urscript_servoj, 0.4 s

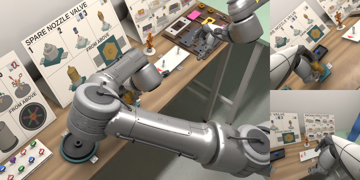R joints 102 48 -77 122 -118 82 -47, 535 15 1043, 18 43 -89, 93 -38 1, 38, tips 12 13 134, 16 88 135, 6 47 80, -11 43 71. L joints 103 77 -110 120 -121 55 -95, 562 282 919, 0 1 -100, -99 -13 0, 28, tips 15 -28 133, 27 -71 135, 7 -74 135, -11 -46 60. Torso joints 657. Camera -91 665 1887, 53 -33 -78, -53 -85 0
servoj([1.7811, 0.8308, -1.3500, 2.1320, -2.0663, 1.4232, -0.8260]) # right
rq_move(160) # right
set_thumb([0.012, 0.013, 0.134]) # right
set_index([0.016, 0.088, 0.135]) # right
set_middle([0.006, 0.047, 0.080]) # right
set_ring([-0.011, 0.043, 0.071]) # right
servoj([1.7896, 1.3501, -1.9120, 2.0962, -2.1089, 0.9603, -1.6643]) # left
rq_move(186) # left
set_thumb([0.015, -0.028, 0.133]) # left
set_index([0.027, -0.071, 0.135]) # left
set_middle([0.007, -0.074, 0.135]) # left
set_ring([-0.011, -0.046, 0.060]) # left
set_torso([0.657])

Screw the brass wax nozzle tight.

servoj([1.7804, 0.8309, -1.3508, 2.1328, -2.0676, 1.4237, -0.8248]) # right
rq_move(159) # right
set_thumb([0.012, 0.012, 0.134]) # right
servoj([1.7946, 1.4182, -1.9600, 2.0631, -2.0326, 0.7259, -1.9984]) # left
rq_move(223) # left
set_thumb([0.018, -0.066, 0.117]) # left
set_index([0.023, -0.050, 0.127]) # left
set_middle([0.006, -0.054, 0.126]) # left
